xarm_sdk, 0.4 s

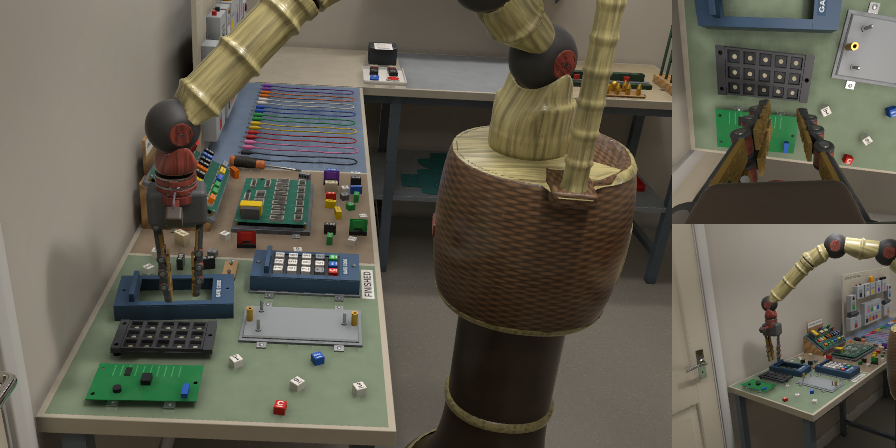R 629 419 145, 0 -1 -100, -96 -30 1, 32. Base. Camera 284 1449 797, 8 -89 -44, -99 -11 5
arm.set_servo_cartesian([629.2, 418.8, 144.9, 179.7, -0.5, -72.8])
arm.set_gripper_position(203)
base.move(0.0, 0.0, 0.0)

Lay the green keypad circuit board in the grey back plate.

arm.set_servo_cartesian([666.1, 513.1, 122.9, 180.3, 0.1, -80.8])
base.move(0.0, -0.1, 0.0)
